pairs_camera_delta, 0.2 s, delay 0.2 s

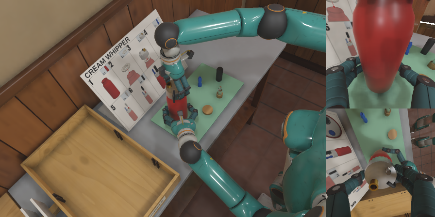R 42 -73 868, 13 54 83, 59 63 -50, 60, tips 0 -40 145, 12 38 147, -12 37 146. L 60 1 977, -12 -60 79, 98 -21 -1, 69, tips 0 43 145, 12 -43 147, -12 -44 146. Base. Camera 892, -12 -53 -84

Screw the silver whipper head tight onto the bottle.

R: position x=+0 y=+0 z=+0 rotation rx=+6.0 ry=+25.0 rz=+38.9 grip=-14 thumb thumb_x=+0 thumb_y=+15 thumb_z=-2 index index_x=+0 index_y=-12 index_z=-2 middle middle_x=+0 middle_y=-13 middle_z=-2 | L: position x=+0 y=+0 z=+0 rotation rx=+0.0 ry=+0.0 rz=-0.1 grip=-15 thumb thumb_x=+0 thumb_y=-32 thumb_z=-8 index index_x=+0 index_y=+26 index_z=-5 middle middle_x=+0 middle_y=+26 middle_z=-4 | base forward=+0 left=+0 turn_left=+0.0
